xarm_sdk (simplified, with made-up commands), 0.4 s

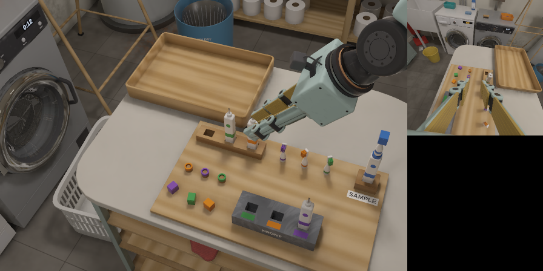R 819 132 1101, 62 0 -79, 1 -100 0, 36. Camera 629 723 1839, 30 -55 -78, -91 -40 -8
arm.set_servo_cartesian([818.6, 132.0, 1100.6, 179.9, -38.0, 0.5])
arm.set_gripper_position(175)

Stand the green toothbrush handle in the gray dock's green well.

arm.set_servo_cartesian([893.9, 77.2, 1079.7, 179.3, -38.9, 0.5])
